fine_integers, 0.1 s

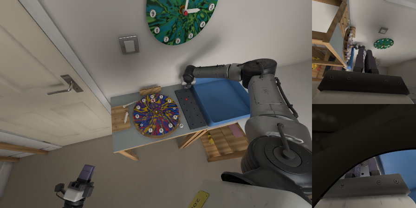R 456 -608 15, 7 -27 -96, -67 -73 16, 22. L 418 163 118, 57 -82 2, -1 1 100, 8. Base. Head -43 59. Camera 209 -46 693, 37 -35 -86, -69 -73 0
45642,-60827,1516,27160,-10272,2316,2196,41822,16340,11769,15016,4653,4749,798,0,0,0,-7576,10378

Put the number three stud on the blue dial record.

45568,-60758,2616,27161,-10274,2320,1,41842,16352,11781,15016,4653,4749,899,2,3,2,-7587,10371
